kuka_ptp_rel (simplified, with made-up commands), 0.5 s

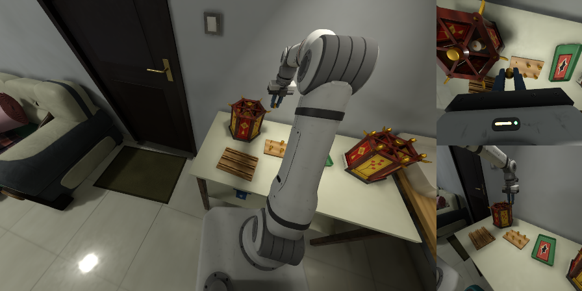R joints 10 29 84 0 66 -10, 636 -106 247, 1 -1 -100, 0 -100 1, 17. Torso joints 462. Base. Camera -2 153 706, 62 3 -79, 5 -100 0

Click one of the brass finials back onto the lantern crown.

PTP_REL {A1 -5.14, A2 12.53, A3 -24.20, A4 0.16, A5 11.77, A6 15.66}
GRIP(0.0)
